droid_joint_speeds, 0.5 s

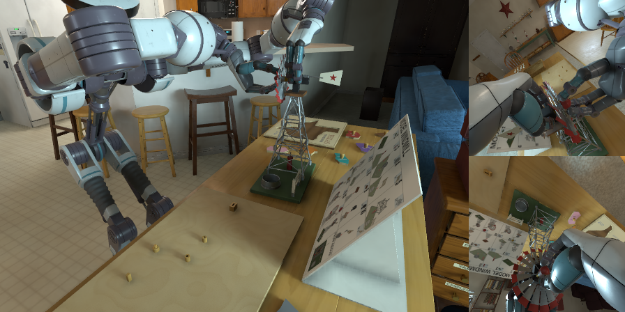R joints 137 7 -89 116 49 -84 -71, 658 251 326, 98 21 0, -6 27 -96, 18, tips 21 32 153, 34 72 155, 9 69 155. L joints 126 58 -69 93 119 -82 -38, 723 262 339, 2 -6 -100, -21 97 -6, 21, tips 22 -36 153, 29 -77 154, 6 -77 154. Torso joints 343. Camera 1108 -537 491, -56 71 -44, 79 61 -2

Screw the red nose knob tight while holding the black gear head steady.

[-0.50, 0.34, 0.18, 0.25, -0.93, 0.75, 1.30, 1.00, 0.001, 0.017, -0.004, -0.003, -0.011, -0.004, -0.001, -0.012, -0.003, -0.01, 0.01, 0.00, 0.00, 0.00, 0.00, -0.01, 0.95, 0.000, 0.000, 0.000, 0.000, 0.000, 0.000, 0.000, 0.000, 0.000, 0.003]
